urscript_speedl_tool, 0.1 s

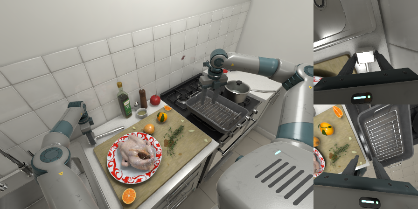R 267 559 629, 1 100 -1, 99 0 14, 56. L -445 759 545, -4 100 -2, -48 0 88, 70. Base. Camera 788, -3 67 74, 100 4 0

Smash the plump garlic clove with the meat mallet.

speedl(in_tool([0.000, 0.004, 0.000, 0.00, 0.00, 0.00]), a=5) # right
rq_move(142) # right
speedl(in_tool([0.004, -0.007, -0.019, 0.00, 0.00, 0.00]), a=5) # left
rq_move(116) # left
set_base([0.000, 0.000, 0.00])
